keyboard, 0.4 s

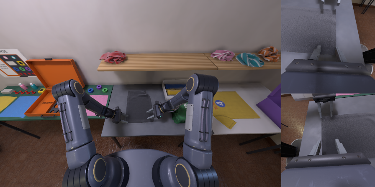R 67 706 390, -74 67 -3, -4 0 100, 49. L -121 754 378, 75 66 3, 5 0 -100, 50. Base. Head 0 48. Camera 774, 0 74 67, 100 0 0

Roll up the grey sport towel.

L> f4
